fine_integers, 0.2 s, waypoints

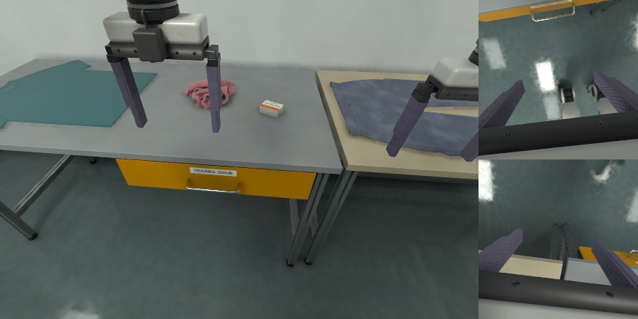R 529 -325 371, 0 0 -100, 0 100 0, 128. L 497 154 428, 1 0 -100, -1 -100 0, 128. Base. Head 6 43. Camera 152 8 667, 73 7 -68, 10 -100 0
52939,-32525,37052,12,31416,1,12800,49702,15378,42824,-31415,83,-83,12800,0,0,0,994,7503

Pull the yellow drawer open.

52922,-32563,37058,11,31416,1,12800,50595,15466,39967,-30789,1989,-869,11400,58,5,2,970,7501
